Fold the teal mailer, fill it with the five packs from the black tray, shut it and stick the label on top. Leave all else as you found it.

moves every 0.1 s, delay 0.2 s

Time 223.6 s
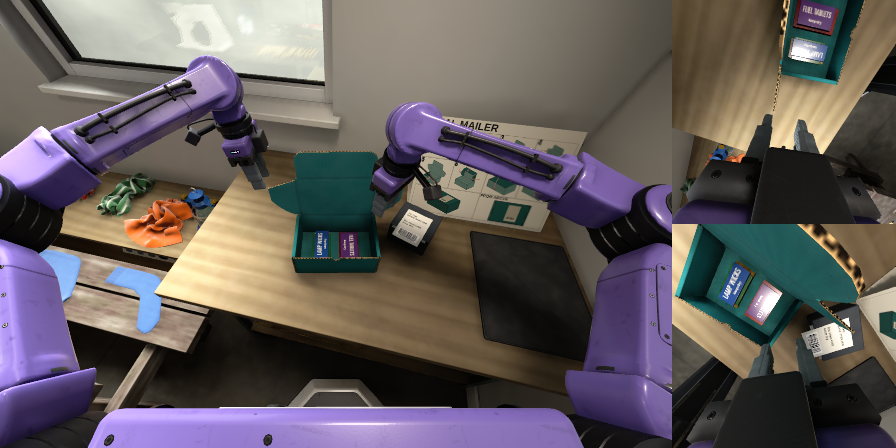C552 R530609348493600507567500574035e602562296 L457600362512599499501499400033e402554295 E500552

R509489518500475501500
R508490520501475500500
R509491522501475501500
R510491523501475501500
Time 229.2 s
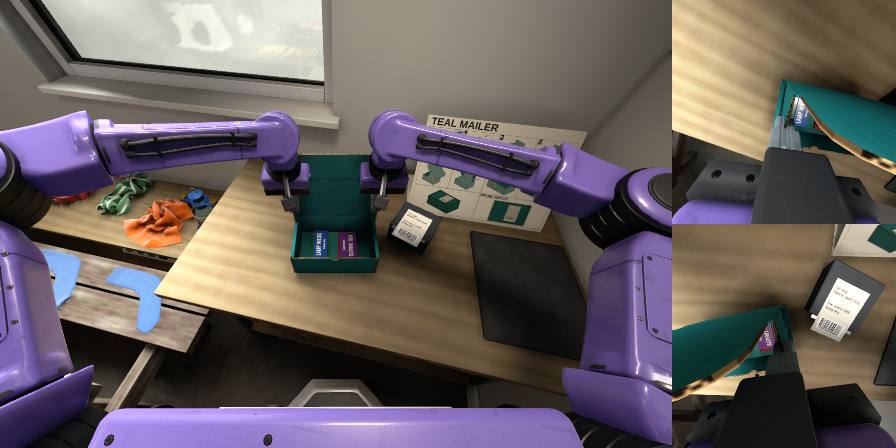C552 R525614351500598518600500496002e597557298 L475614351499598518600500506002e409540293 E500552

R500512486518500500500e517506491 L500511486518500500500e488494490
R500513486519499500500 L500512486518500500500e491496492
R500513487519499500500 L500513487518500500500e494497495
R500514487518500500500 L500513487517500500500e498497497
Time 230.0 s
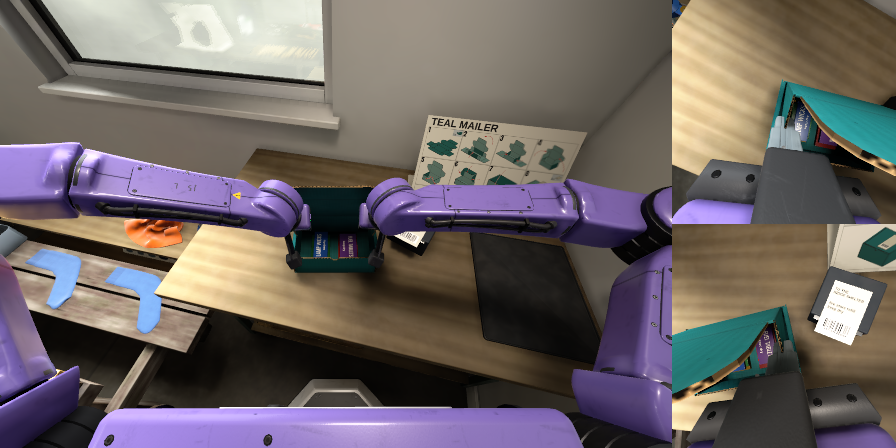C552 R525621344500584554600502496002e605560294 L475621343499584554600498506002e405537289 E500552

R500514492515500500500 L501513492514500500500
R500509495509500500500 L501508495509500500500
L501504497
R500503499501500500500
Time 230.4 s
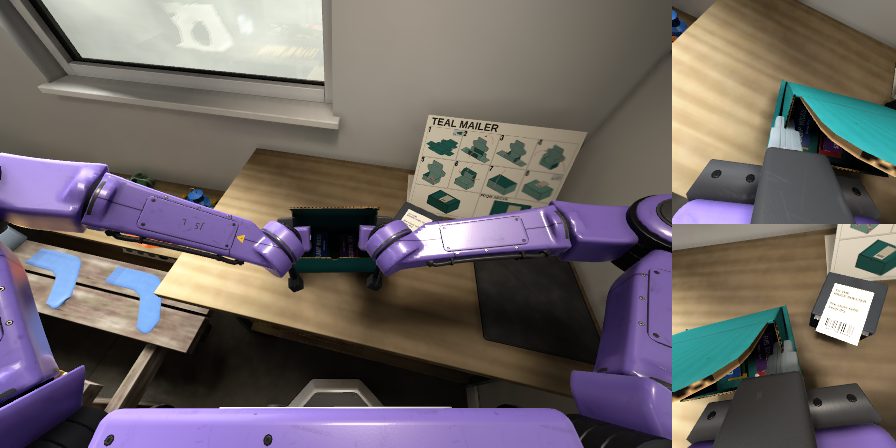C552 R525626341500571570600503497002e605564294 L475626340498571570600497506002e408539291 E500552

hold
hold
R500501500
L500500500499501500522
hold
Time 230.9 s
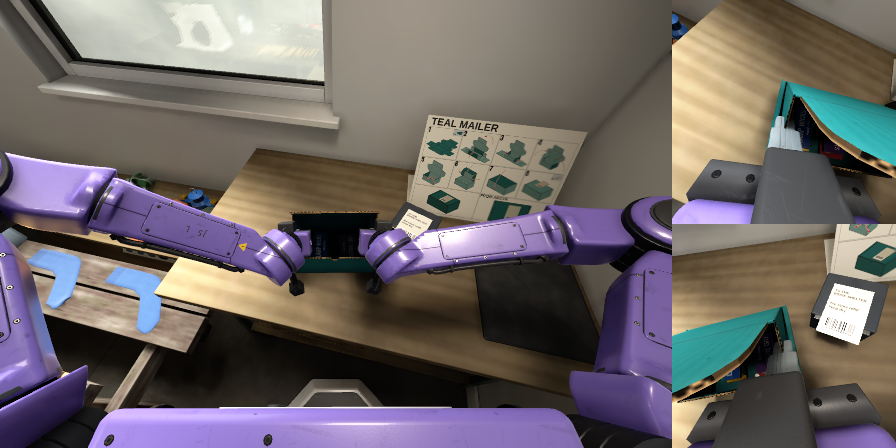C552 R525626340500570571600503497002e605564294 L475626340498570571600497506002e408539292 E500552

hold
L500500500499500500500
L500497498
L499484487499500499500
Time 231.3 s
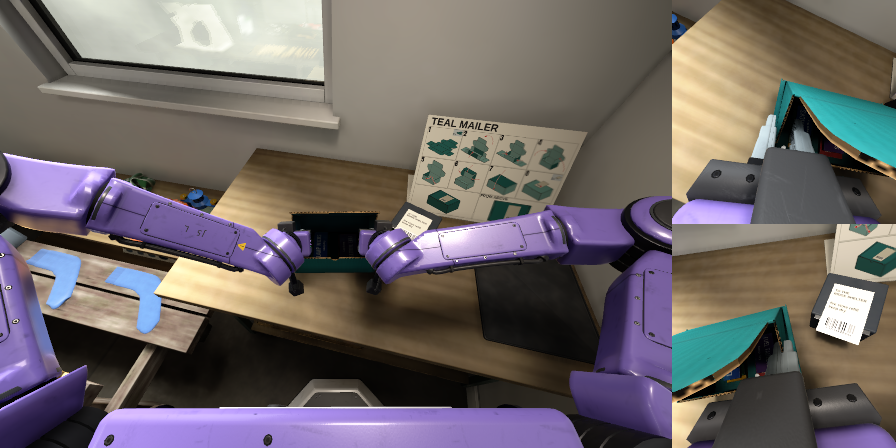C552 R525626340500570571600503497002e605564294 L475626340499571571600497505024e408539291 E500552

L497470476497501497503
L493464475493502492500
L489466481488504488504
L487471490485505484500e439515455
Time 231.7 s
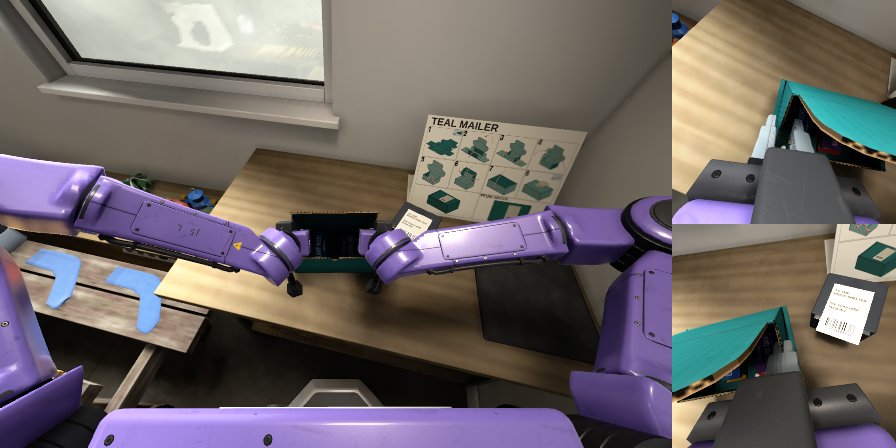C552 R525626340500570571600503497002e605564294 L475621336500572570600495504027e403535286 E500552

L486472494483507482503
L486471496483507481500
L486470497483507480503
L486471497483507480500
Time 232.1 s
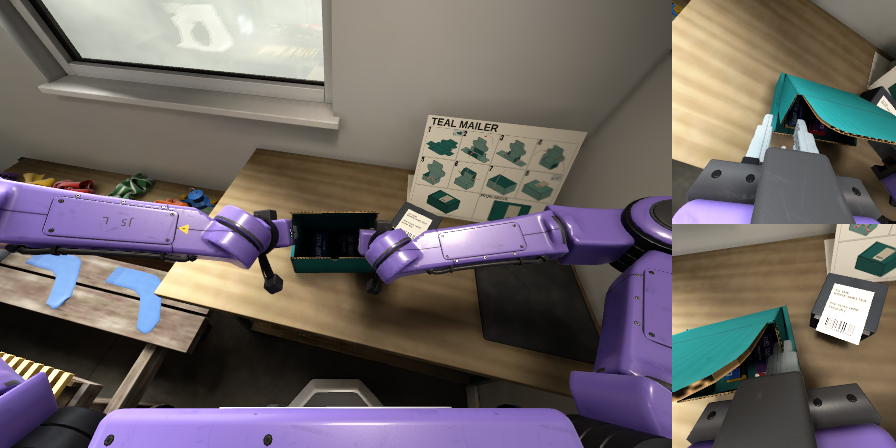C552 R525626340500570571600503497002e605564294 L471611332516580557598479501032e385540271 E500552

L487472498483507480500
L489477499483506481500
L492482500483506481500
L496489500483503481500
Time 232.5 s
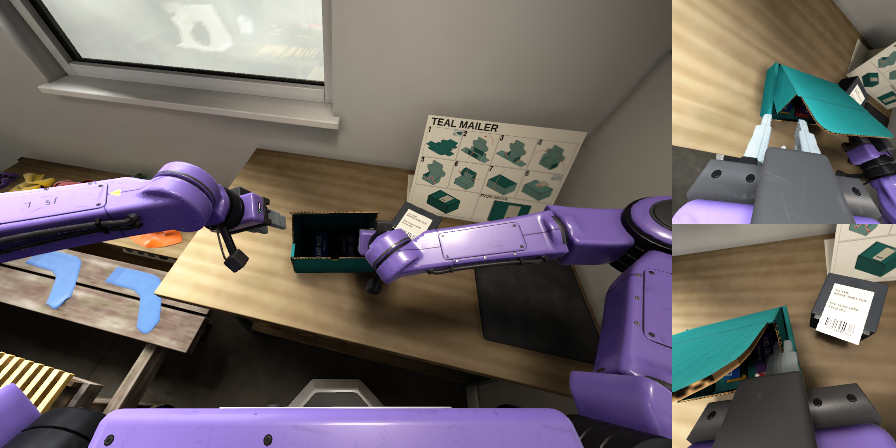C552 R525626340500570571600503497002e605564294 L466602331538584540591459499035e376549261 E500552

L499492500483500480503
L502495500483497480500
L502497501483496481500
L503498501483496481500
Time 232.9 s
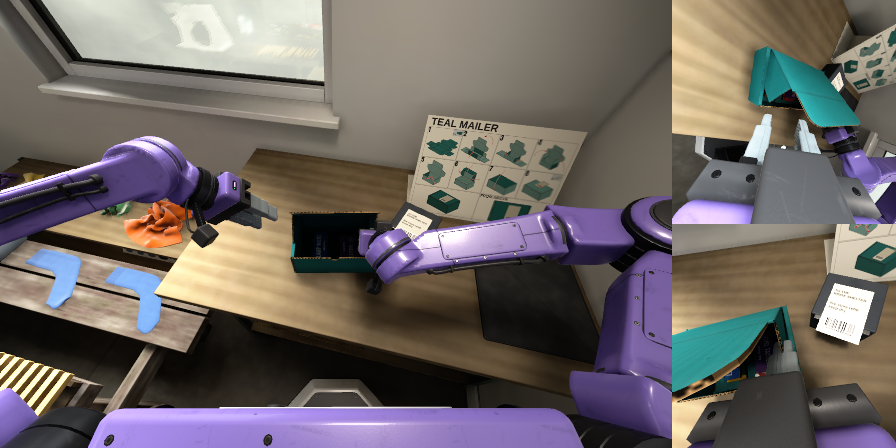C552 R525626340500570571600503497002e605564294 L465598330556579523581441506038e373554259 E500552

L503498501483496481500
L504499501483496481500
L503499502483496481500
L504500502483496481500
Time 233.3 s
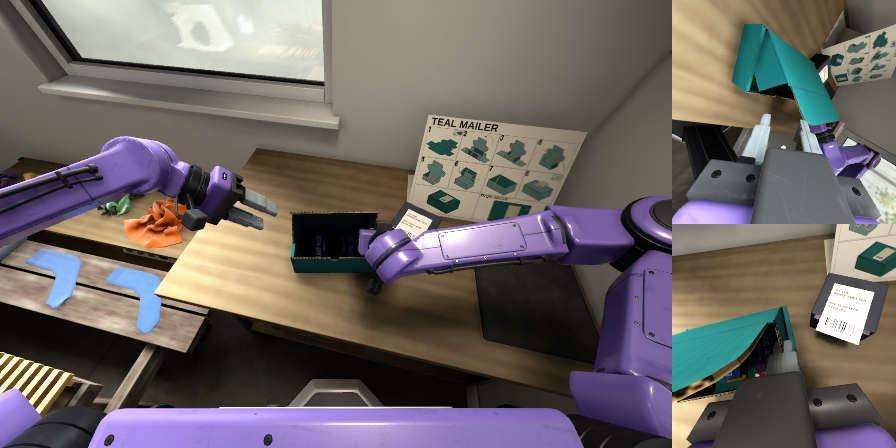C552 R525626340500570571600503497002e605564294 L466597331571569512566428522038e373557260 E500552

L504500503483496481500
L505501503483496481500
L504501504483496481500
L504502503483496481500
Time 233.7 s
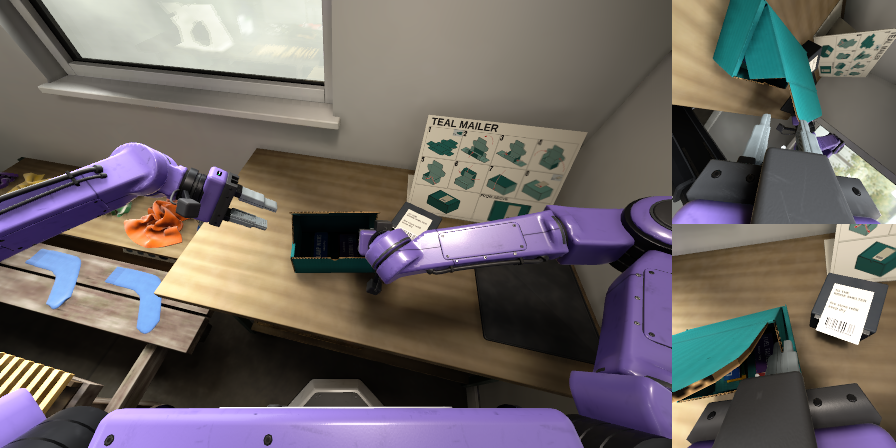C552 R525626340500570571600503497002e605564294 L467597331584554504549422539038e373560261 E500552

L504501504483496481500
L504501504483496481500
L504501504483495481500
L503501505483495481500
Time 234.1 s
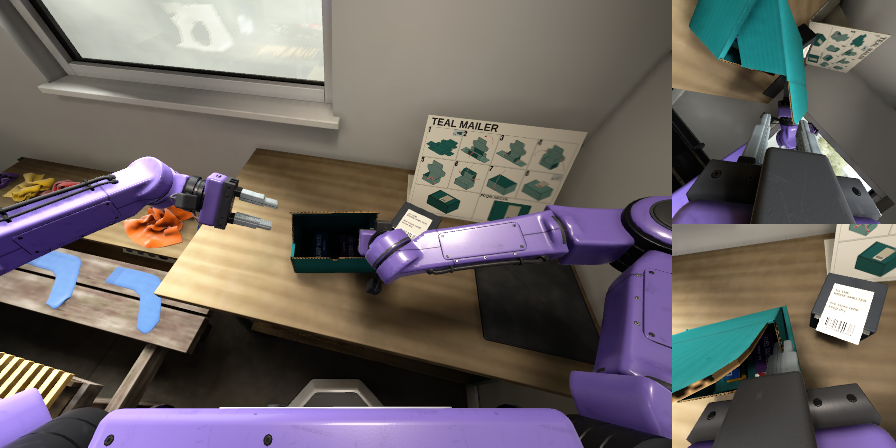C552 R525626340500570571600503497002e605564294 L468598332594535499530422555038e373564263 E500552

L503501505483495481500
L503501505483496481500
L503501505485497483500
L502500503489497487500
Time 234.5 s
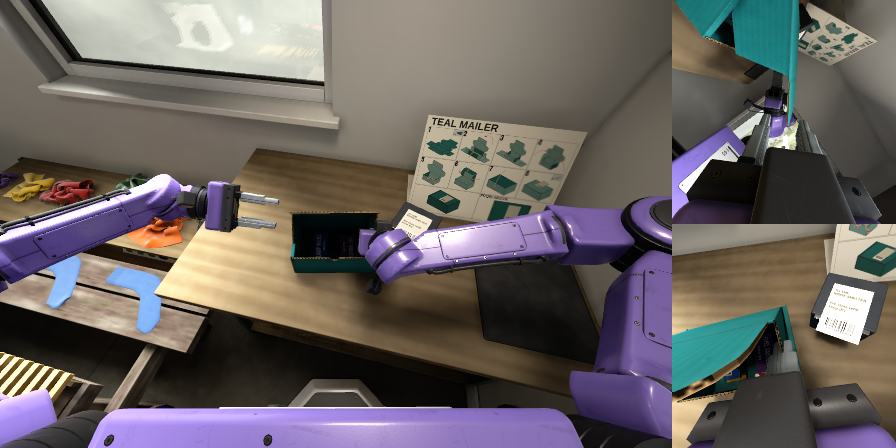C552 R525626340500570571600503497002e605564294 L469598334599515499511430570038e374567266 E500552

L501500503493498492500
hold
hold
L500500500
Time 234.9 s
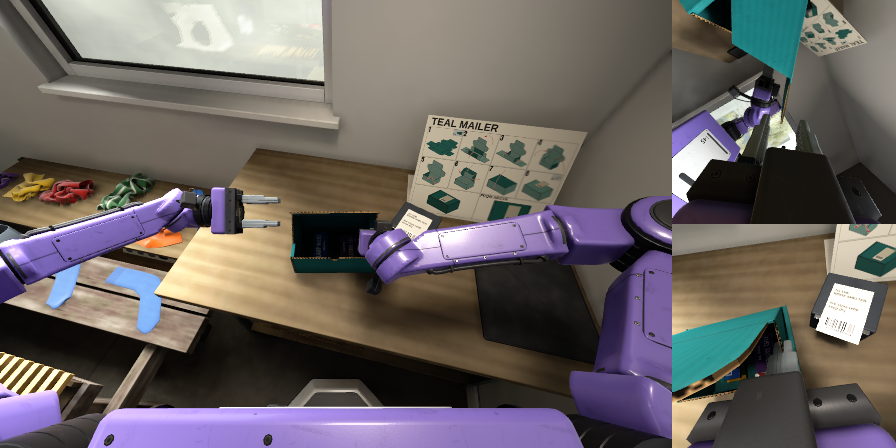C552 R525626340500570571600503497002e605564294 L470598335600501501500438579038e374570267 E500552

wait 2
L511500500e501503503
L521500500
L531500500
L532500501
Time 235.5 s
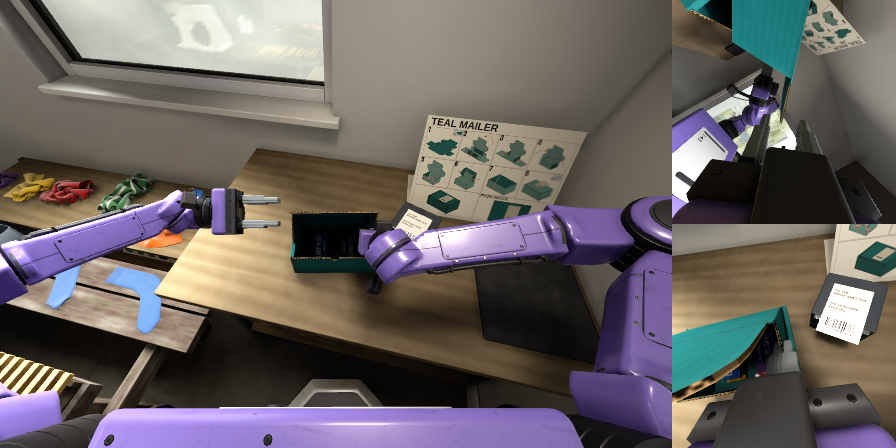C552 R525626340500570571600503497002e605564294 L471598335600500501499439579038e375570268 E500552

L524500501
hold
hold
hold
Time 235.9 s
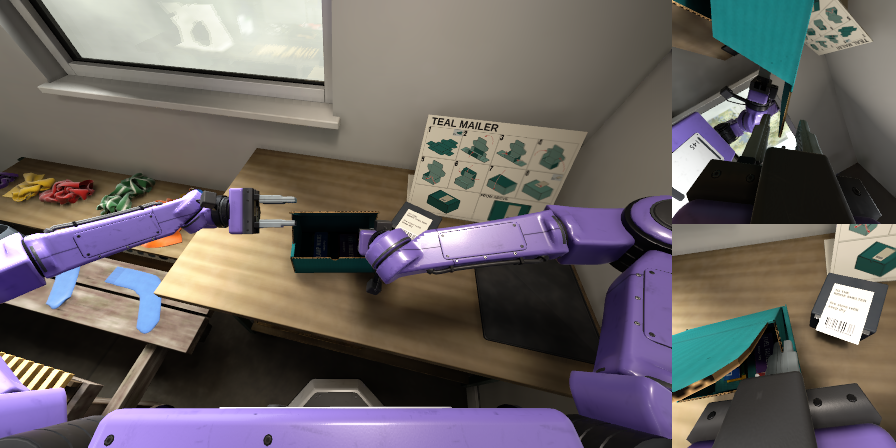C552 R525626340500570571600503497002e605564294 L480598335600500501499439579038e377570272 E500552

hold
L500500500500500500462
hold
hold
hold
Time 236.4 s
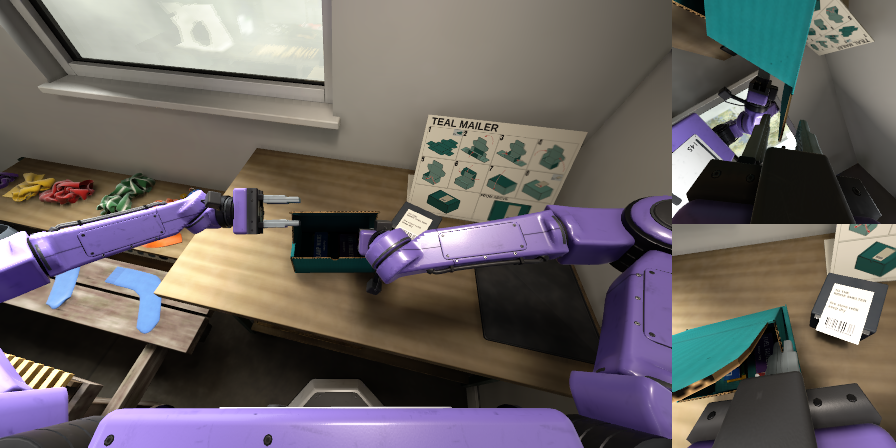C552 R525626340500570571600503497002e605564294 L481598335600500501499439579012e377570273 E500552

R500501500499500500522
hold
hold
L500500500
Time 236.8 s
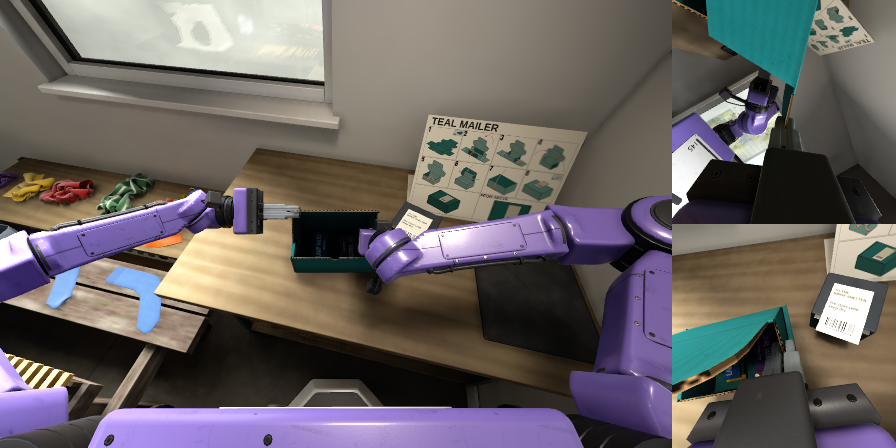C552 R525626340500571571600503497024e605564294 L481598335600500501500439579002e377570272 E500552

R500493494
R500483484
R507475478499498499494
R520474481498494498500
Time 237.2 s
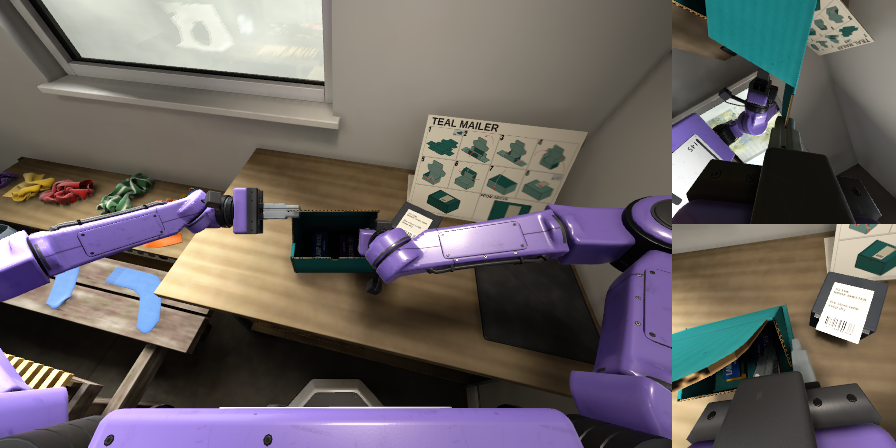C552 R525624339500571571600503497024e606563294 L481598335600500501500439579002e377570272 E500552

R535478492496488495492
R547482505494484493500e553507445
R545486515492480492500e544510448
R532490521491479491500
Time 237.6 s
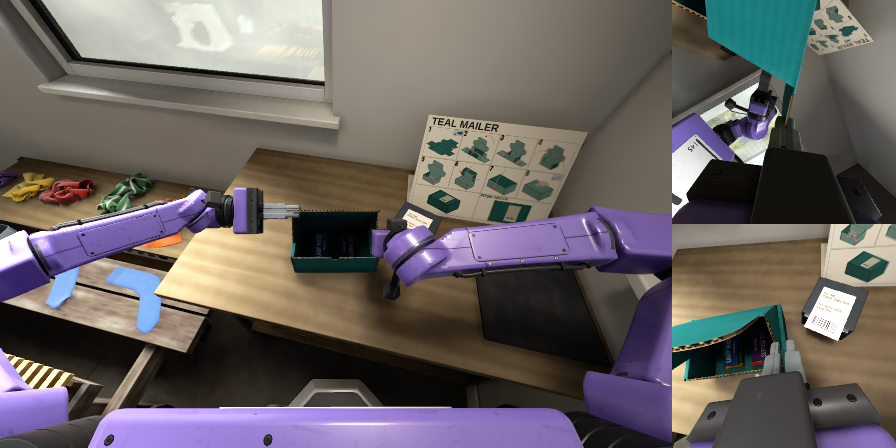C552 R533617335496573568600499507009e617561283 L481598335600500501500439579002e377570273 E500552

R517493526491478491500
R506494529492478491500
R502494530492478491497
R500494530492478491500
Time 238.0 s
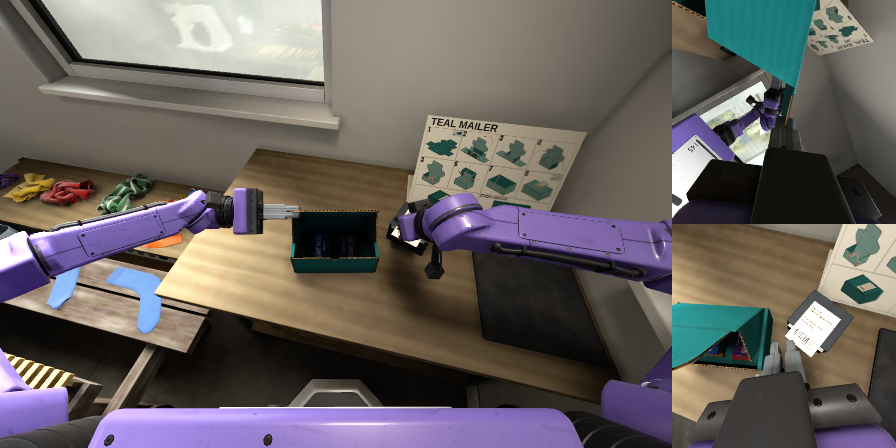C552 R541615342489580558595492530009e623563275 L481598335600500501499438579002e377570273 E500552

R497494528491477491495
R494495525491477491500
R488496521491477491500
R482497517492478491500e476495526
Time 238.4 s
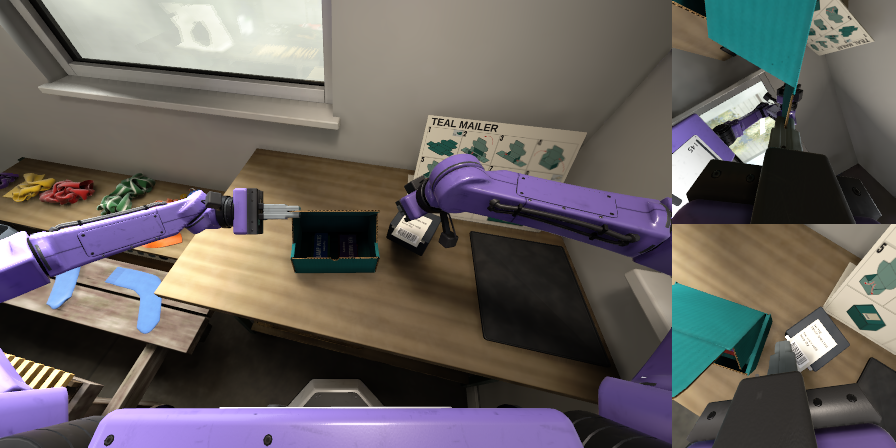C552 R541613351484587547583487554000e620560279 L481598335600500501499438579002e377570273 E500552

R475498513492478491500e471494529
R468499509492478491500e468496530
R464499505492478491500e464494530 L499502499501500499500
R461499503492478491500e460495530 L500504496503500499500
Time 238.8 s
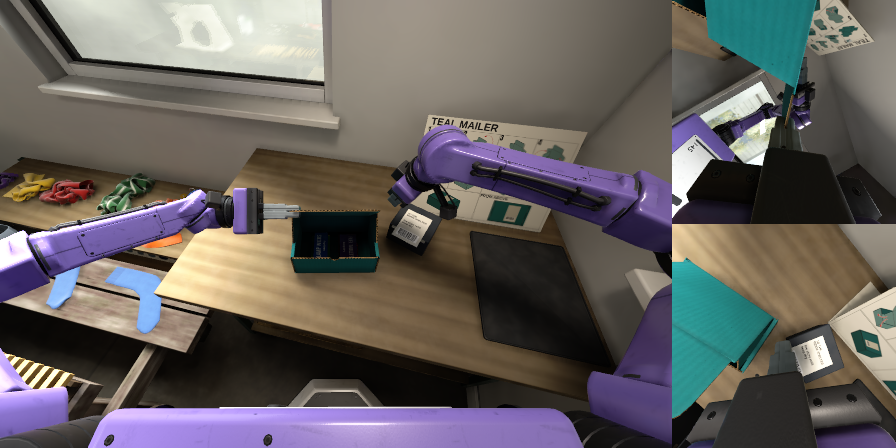C552 R534612356483592534566485574000e611558288 L481598335600500501499438579002e377570272 E500552

R460500502492478491500e457495529 L500507493506500499500
R459500502492478491500e455496527 L500509491507500499500
R459501501492478491500e453498525 L500510490507500500500
R460502501492478491500e452499522 L500510490507500500500
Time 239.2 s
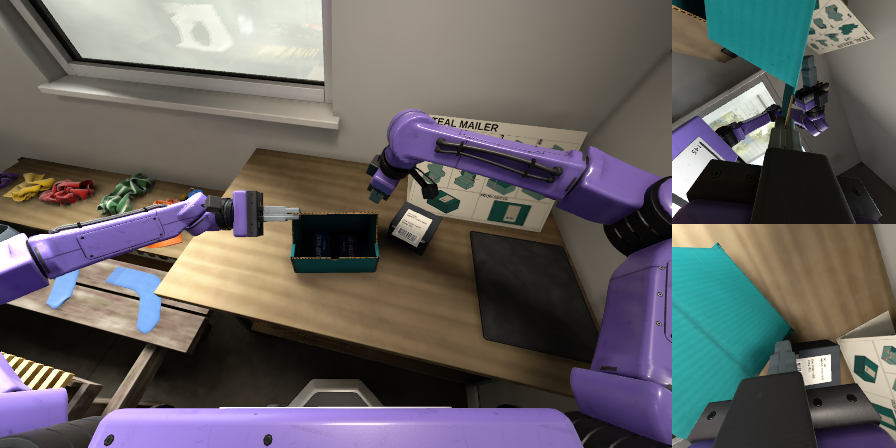C552 R522612357486597521545487589000e598556297 L481599333600500501499434575002e376571272 E500552

R457506499491478491500e447502521 L499508492506500500500
R452511497491478491500e440505520 L499505495
R447517495492478491500e436509517
R446522494492479491500e433515513
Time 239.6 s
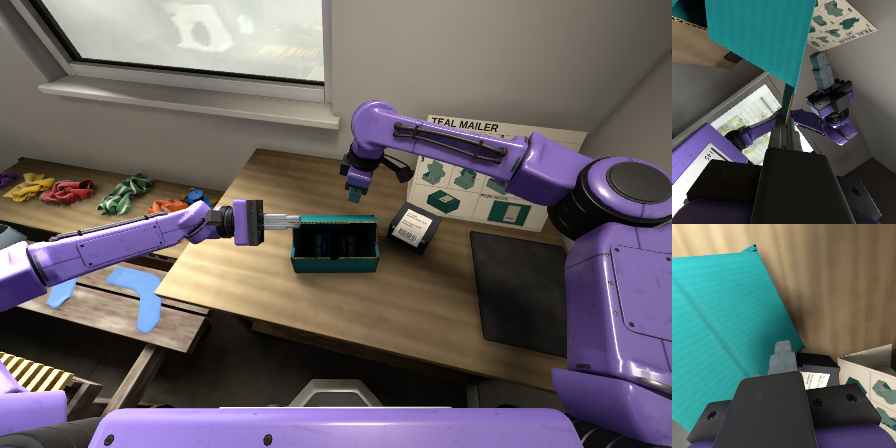C552 R508613357492599509520493598000e581557304 L481602331600500502499429570002e375572270 E500552

R455524495494483493500
R471525496 L500501500
R487521498 L500503499504500500500
L501505496511500500500
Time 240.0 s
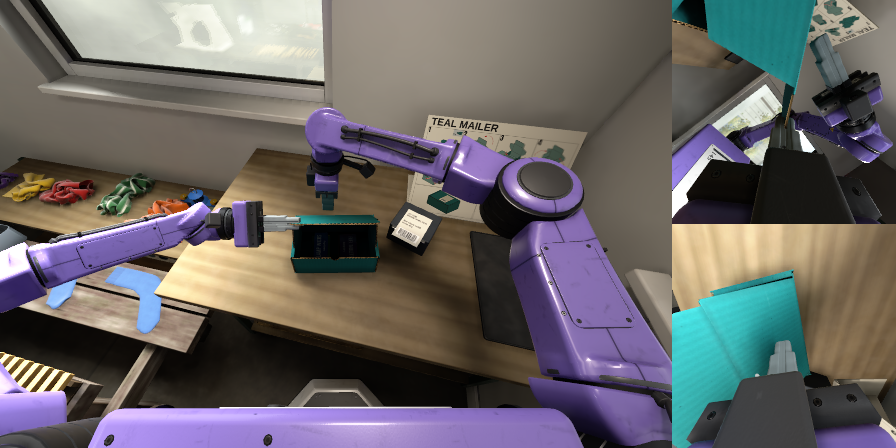C552 R493620355500600500500500600000e563561308 L481602330600500501499429570002e376572270 E500552

L501508494518500500500
R500502501 L500509494522500500500
L499510494524500500500
L499511495525500500500
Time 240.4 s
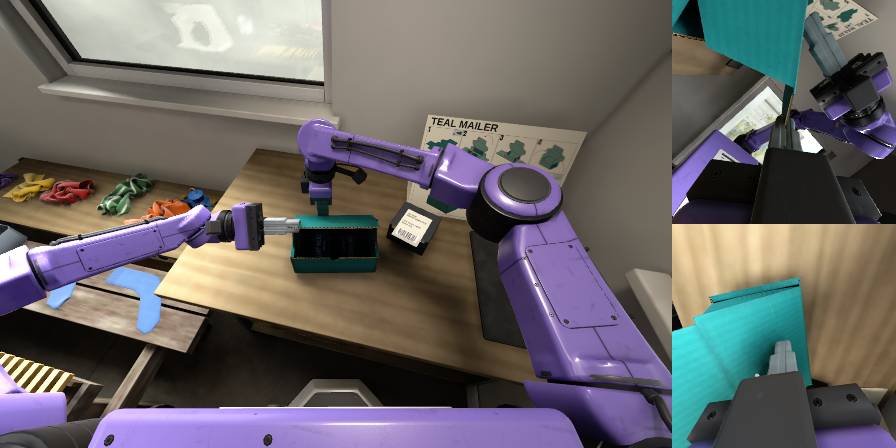C552 R492623355500600500499500600000e561563308 L481604329600500502499419559002e375573269 E500552

L500511496526500500500
L500511496526500500500
L500511497526500499500
L500511497526500500500
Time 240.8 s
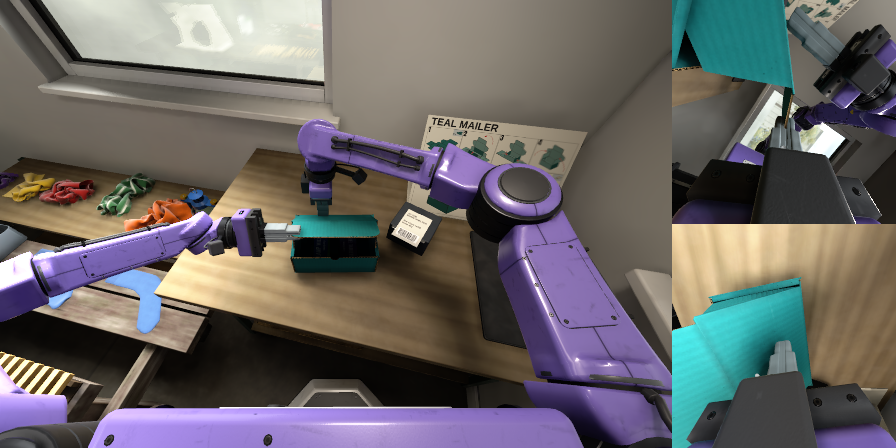C552 R492624355500600500499500600000e562563308 L481607327600500501500406535002e375575268 E500552

L500511498526500500500
L500511499525500500500
L500511500525500500500
L500512500525500500500
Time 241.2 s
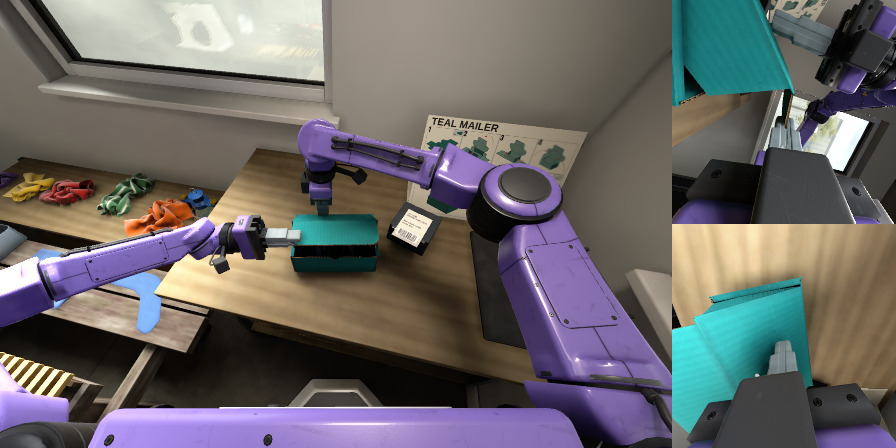C552 R492624355500600500499500600000e562563308 L481611326600500502500400507002e375577268 E500552

L500512501525500500500
L500511502525500500500
L500511503525500500500
L500511503526500500500
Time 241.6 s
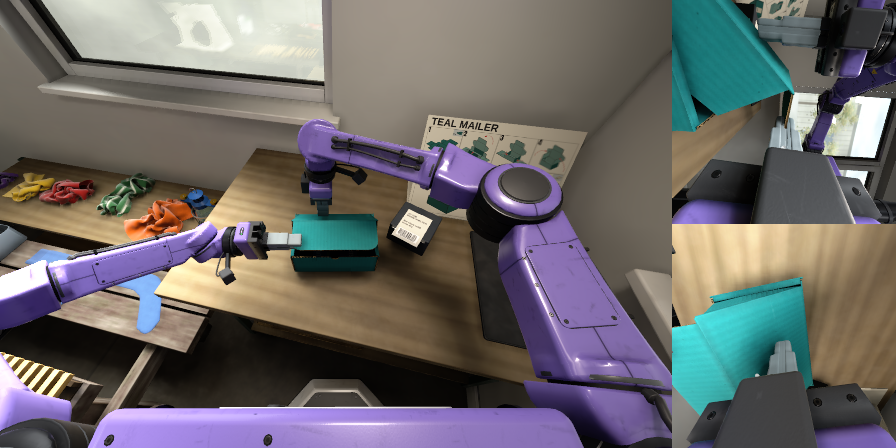C552 R492624355500600500499500600000e562563308 L481615327600500502501402481002e376580269 E500552

L500511504526500500500
L500510505525500500500
L500510506525500500500
L500509506525500500500
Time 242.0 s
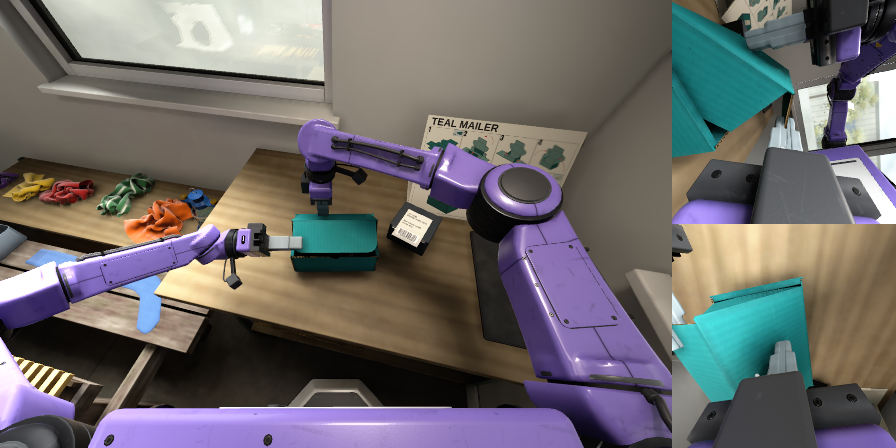C552 R492624355500600500499500600000e562563308 L481618328600500502501411454002e376582270 E500552

L500509507525500500500e504512503
L501509507525500500500
R500490500
R500472500 L501501501504500499500
